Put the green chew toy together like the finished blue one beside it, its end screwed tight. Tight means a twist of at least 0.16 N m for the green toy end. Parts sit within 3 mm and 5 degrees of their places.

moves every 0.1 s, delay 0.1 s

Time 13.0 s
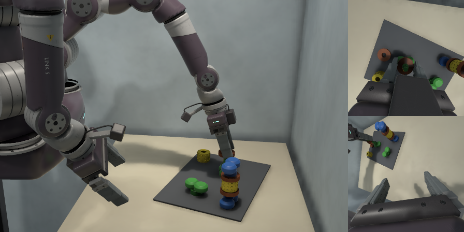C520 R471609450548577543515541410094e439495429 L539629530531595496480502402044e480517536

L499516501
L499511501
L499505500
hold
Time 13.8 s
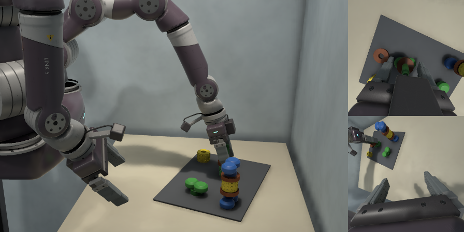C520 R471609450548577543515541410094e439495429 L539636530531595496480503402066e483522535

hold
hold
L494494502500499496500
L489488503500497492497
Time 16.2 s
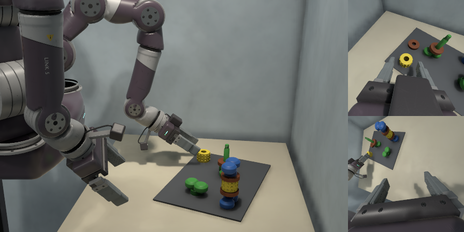C520 R471609450548577543515541410094e439495429 L517635555581558503504500400060e479533556

L515511500500499500500
Re499500500 L516513500e514513497
L513511500
L509508500
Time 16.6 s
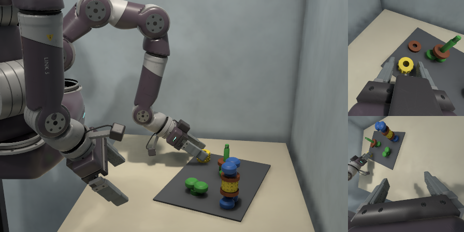C520 R471609450548577543515541410094e439495429 L524640555581558503504500400060e483537555

L504503500
hold
hold
L499499500500500500474
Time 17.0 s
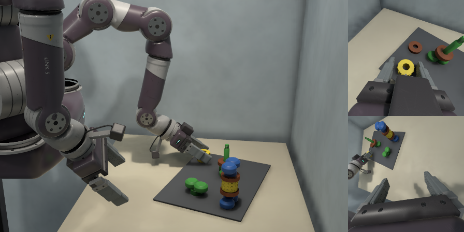C520 R471609450548577543515541410094e439495429 L526642555581558503504500400060e485539555

hold
hold
hold
hold
L499499500500500500496
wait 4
L499493500
L500485499
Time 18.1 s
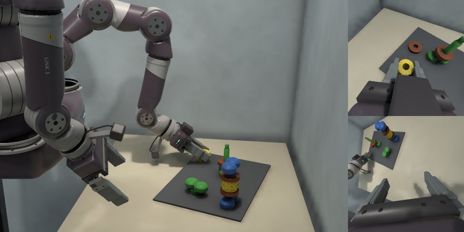C520 R471609450548577543515541410094e439495429 L526642555581558503504500400038e485539555

L501472497
L503462493
L507455486
L511454480
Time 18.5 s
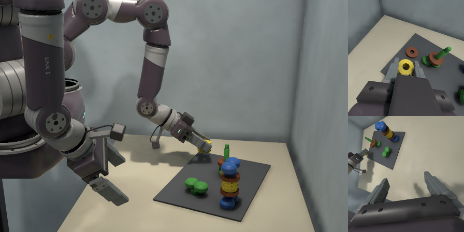C520 R471609450548577543515541410094e439495429 L527631554581559504505500400038e482528552

L516459472
L520468465500501500500
L522483462
L520496464
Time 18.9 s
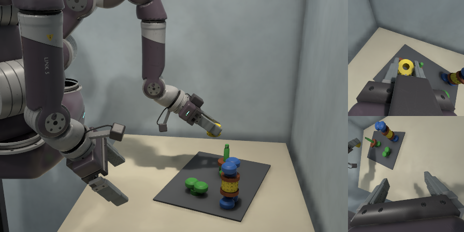C520 R471609450548577543515541410094e439495429 L533614542581559504504500400038e475512540

L515503474
L508506486
L503504495
L500500499
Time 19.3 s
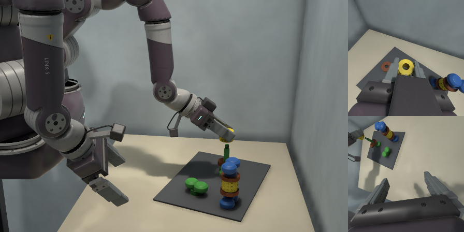C520 R471609450548577543515541410094e439495429 L540615531581559503504500400038e477514531

hold
hold
L499501501
L499502502
L499503502
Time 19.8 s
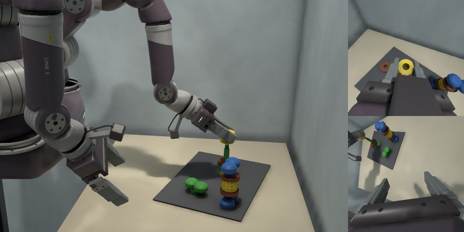C520 R471609450548577543515541410094e439495429 L540615530581559503504500400038e477514531

L499503501
L499505501
L499506501
L499507500
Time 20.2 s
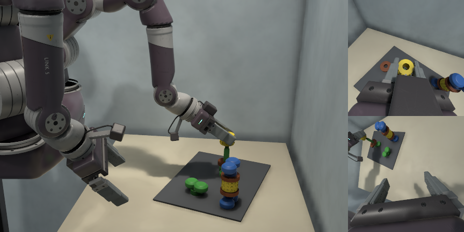C520 R471609450548577543515541410094e439495429 L540617531581559503504500400038e478516531

L499508500
L499511500
L499512501
L499513501
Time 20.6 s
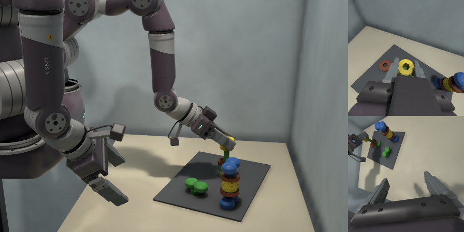C520 R471609450548577543515541410094e439495429 L541622531581559503504500400038e480520531

L499513500
L499513500
L498513500
L499509500
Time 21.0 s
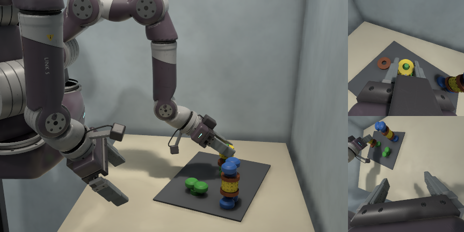C520 R471609450548577543515541410094e439495429 L540628531581559503504500400038e483526531

L499505500
hold
L498499501500500500521
hold
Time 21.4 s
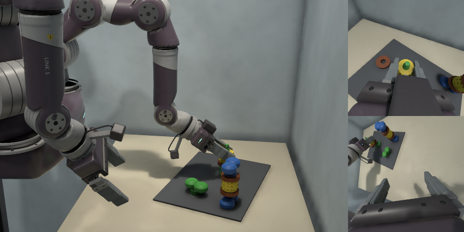C520 R471609450548577543515541410094e439495429 L541631531581558503504500400038e484528530

hold
L500499500
hold
hold
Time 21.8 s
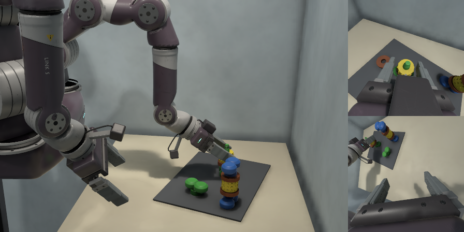C520 R471609450548577543515541410094e439495429 L540631531581558503504500400059e484528531

hold
L493498500
L486496500
L475491500500502500500
L463488501500504500500
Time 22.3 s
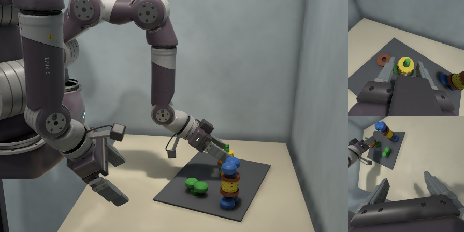C520 R471609450548577543515541410094e439495429 L538630531581559503504500400059e483527530

L454487505500507500500
L453488511500510500500
L474495525500512501500
L501504537500513501500
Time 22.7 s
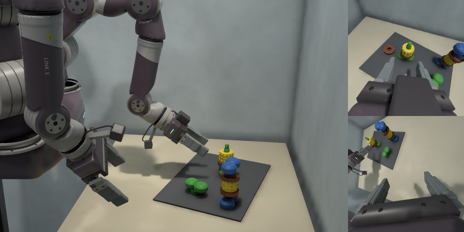C520 R471609450548577543515541410094e439495429 L520625533581559495494500400059e478522536

L524512538500513500500
L536517532500513500500
L537518522501510501500
L533517514501507501500
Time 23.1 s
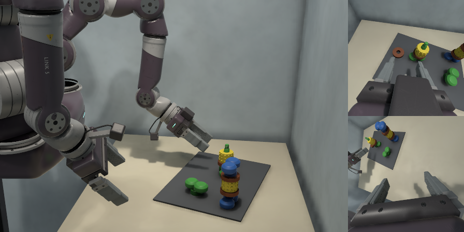C520 R471609451548577543515541410094e439495429 L528629547578559479474500403059e480526559

L523512506500504500500
L514508502500502500500
L506503500
hold
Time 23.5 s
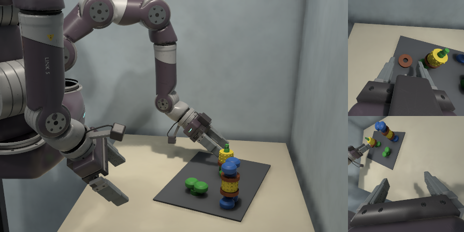C520 R471609450548577543515541410094e439495429 L539636552575560473467500406059e483533563

L499499499500500500500
hold
hold
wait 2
L499499499
